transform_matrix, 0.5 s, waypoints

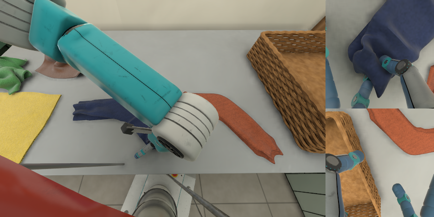R 403 -237 259, 0 -1 -100, 62 78 0, 60, tips 0 -37 124, 96 0 109, 0 36 123, -92 0 112. L 233 66 20, 14 24 -96, 46 84 28, 0, tips 0 8 125, 85 0 117, 0 -5 124, -86 0 117. Base. Head 20 60. Camera 138 23 375, 47 17 -87, 34 -94 0
right matrix: -0.782 0.624 -0.001 0.403 0.624 0.782 -0.005 -0.237 -0.002 -0.005 -1.000 0.259; gripper: 0.060; thumb: 0.000 -0.037 0.124; index: 0.096 0.000 0.109; middle: 0.000 0.036 0.123; ring: -0.092 0.000 0.112
left matrix: -0.875 0.464 0.139 0.233 0.484 0.841 0.243 0.066 -0.004 0.279 -0.960 0.020; gripper: 0.000; thumb: 0.000 0.008 0.125; index: 0.085 0.000 0.117; middle: 0.000 -0.005 0.124; ring: -0.086 0.000 0.117
base: 0.000 0.000 0.000
head: 0.351 1.050

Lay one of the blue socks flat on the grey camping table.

right matrix: -0.782 0.624 -0.001 0.403 0.624 0.782 -0.005 -0.237 -0.003 -0.005 -1.000 0.259; gripper: 0.059; index: 0.096 0.000 0.108; ring: -0.096 0.000 0.108
left matrix: -0.874 0.486 0.002 0.237 0.486 0.874 0.003 0.073 0.000 0.003 -1.000 0.033; thumb: 0.000 -0.022 0.102; index: 0.076 0.000 0.122; middle: 0.000 0.031 0.091; ring: -0.079 0.000 0.120
head: 0.352 1.049
